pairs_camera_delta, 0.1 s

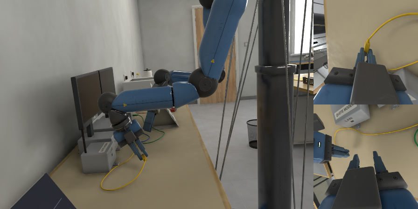R -38 97 1025, -28 94 -18, 7 20 98, 44. L -52 180 903, 49 83 27, -84 53 -9, 12. Base. Camera 411, -9 -98 -20

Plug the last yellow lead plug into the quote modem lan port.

R: position x=-23 y=+11 z=-40 rotation rx=-5.2 ry=+1.1 rz=+4.4 | L: position x=-12 y=-2 z=+12 rotation rx=+1.3 ry=-14.5 rz=-9.7 grip=-12 | base forward=+0 left=+0 turn_left=+0.0
